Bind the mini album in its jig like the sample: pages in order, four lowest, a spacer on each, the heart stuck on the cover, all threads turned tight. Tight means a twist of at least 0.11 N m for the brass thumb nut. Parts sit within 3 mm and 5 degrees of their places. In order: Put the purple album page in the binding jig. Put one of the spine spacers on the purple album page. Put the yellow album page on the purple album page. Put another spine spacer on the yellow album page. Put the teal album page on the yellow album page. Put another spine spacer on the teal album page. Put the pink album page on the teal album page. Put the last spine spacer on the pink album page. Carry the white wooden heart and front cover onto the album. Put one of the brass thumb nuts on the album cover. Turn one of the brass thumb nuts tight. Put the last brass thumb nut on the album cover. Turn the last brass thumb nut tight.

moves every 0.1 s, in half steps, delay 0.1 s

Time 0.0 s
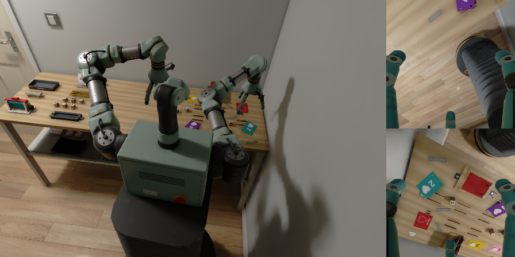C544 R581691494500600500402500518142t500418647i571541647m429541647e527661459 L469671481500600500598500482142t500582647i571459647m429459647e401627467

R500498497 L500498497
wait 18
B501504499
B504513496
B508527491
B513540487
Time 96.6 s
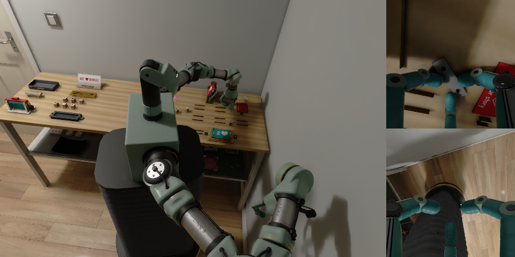C544 R575691338500600500421500439036t500474633i523513633m477513633e535644280 L573749563500600500577500564025t500520633i518489633m482489633e507673542

Lt500502499m500500499
Li495504499
Lt500499499i499502499m502502499
Lt500496498i497502497m506504498
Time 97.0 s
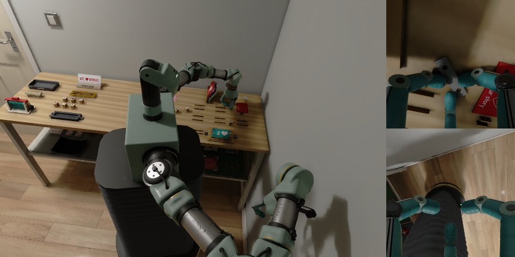C544 R575691338500600500420500439036t500474633i523513633m477513633e535644280 L573749563500600500577500564022t500521632i513492633m483490632e507673542

hold
Lm504504498
L497492500i499503499m501503499
L497482500i500503499
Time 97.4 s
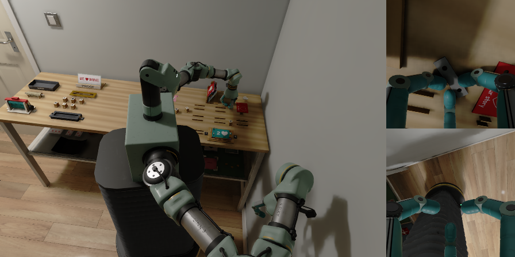C544 R575691338500600500421500439036t500474633i523513633m477513633e535644280 L573749563500600500577500564018t500521633i512491632m487491632e507673542

L497468500
L498456497i499503498m501502498
L498444497
L496442498
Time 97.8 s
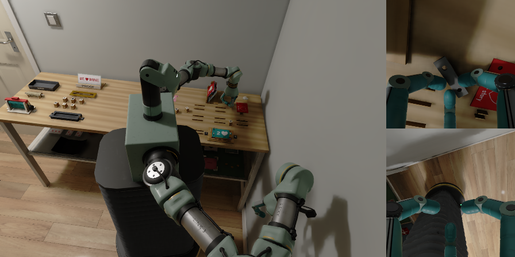C544 R575691338500600500421500439036t500474633i523513633m477513633e535644280 L573744563500600500577500564018t500521633i512491631m487491632e506671543

L497454500
L499472498
hold
L499494498
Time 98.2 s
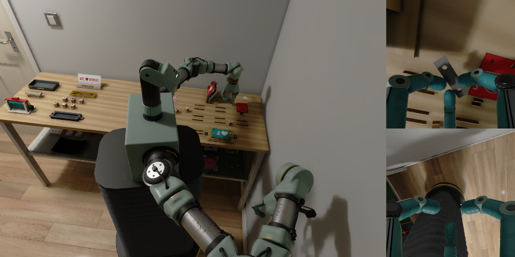C544 R575691338500600500421501439036t500474633i523513633m477513633e535644280 L573738563500600500577500564018t500521633i512491631m488491631e505668544

hold
hold
L497464500
L499430498500506500500
L496394495501530502500
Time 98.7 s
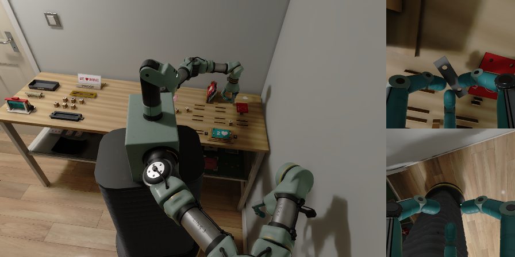C544 R575691338500600500420500439036t500474633i523513633m477513633e535644280 L573735563500600500577500564018t500521633i512491631m488491631e505667544

L495384489501558502500
L487402472500590503500
L483430453500608503500e486454505
L476462436498620504500
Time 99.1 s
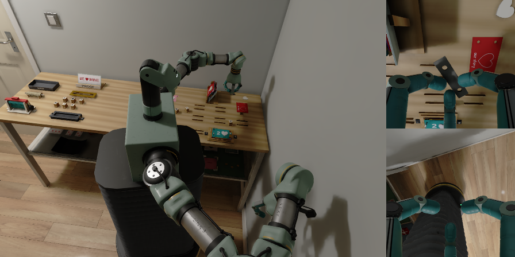C544 R575691338500600500421500439036t500474633i523513633m477513633e535644280 L572718561499600500594500535018t500521633i512491631m488491631e504659545

L473480426498622504500
L469494421498624504500
L469504416498624504500
L469510416496624505500
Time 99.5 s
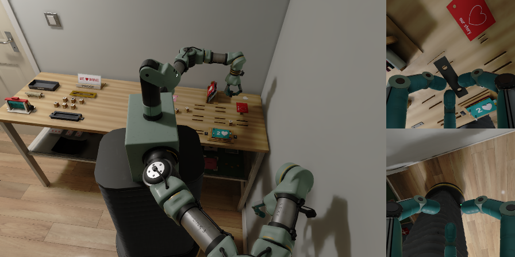C544 R575691338500600500420500439036t500474633i523513633m477513633e535644280 L568715549497600501594503466018t500521633i512491631m488491631e499654547

L469516416496622505500
L469520416494622505500
L468522419494622505500
L468524419494624505500
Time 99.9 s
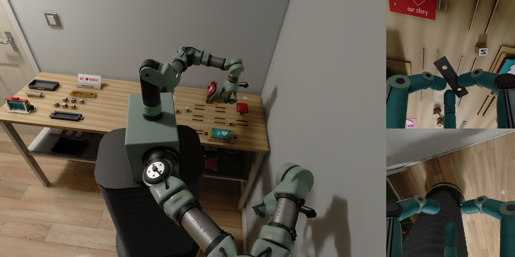C544 R575691338500600500420500439036t500474633i523513633m477513633e535644280 L563718535496600502550504413018t500521633i512491631m488491631e496654548

L470526418494624505500
L470530418494624505500
L470532418491622504500
L469532421491622504500
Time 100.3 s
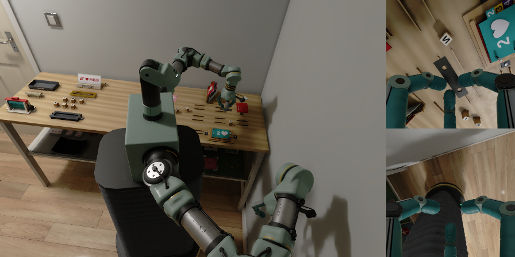C544 R575691338500600500420500439036t500474633i523513633m477513633e535644280 L558723522494600502481501402018t500521633i512491631m488491631e497654548

L469534421491622504500
L471536422491622504500
L471538422492622506500e537498486
L470540425490622507500
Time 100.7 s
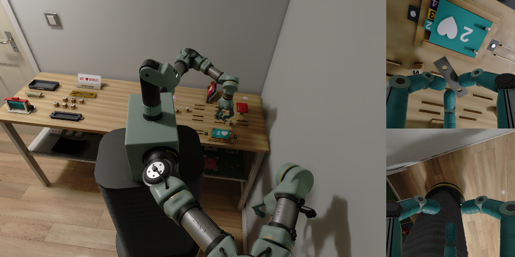C544 R575691338500600500421500439036t500474633i523513633m477513633e535644280 L553729509493600502422495437018t500521633i512491631m488491631e500655547

L472538428489620505500
R497496500 L476534441491600504500
L483530456492576503500
L488520474497544502500
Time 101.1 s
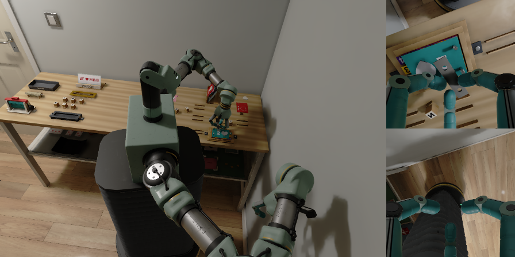C544 R575691338500600501420501439036t500474633i523513633m477513633e535645280 L549736498491600502400491497018t500521633i512491631m488491631e506655544

hold
hold
hold
L490500500
L482502499
